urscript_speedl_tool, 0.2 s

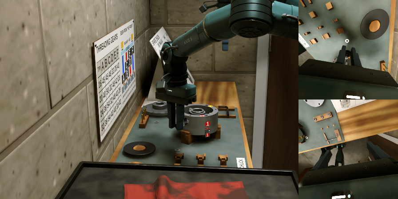R 276 261 1512, 1 100 0, 17 0 99, 110. L 65 415 1093, 1 100 0, -75 1 67, 17. Base. Camera 505, -1 30 96, 100 3 0

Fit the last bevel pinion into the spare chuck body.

speedl(in_tool([0.000, 0.000, 0.000, 0.00, 0.00, 0.00]), a=5) # right
rq_move(0) # right
speedl(in_tool([-0.006, 0.004, -0.003, -0.01, 0.00, -0.12]), a=5) # left
rq_move(230) # left
set_base([0.000, 0.000, 0.00])
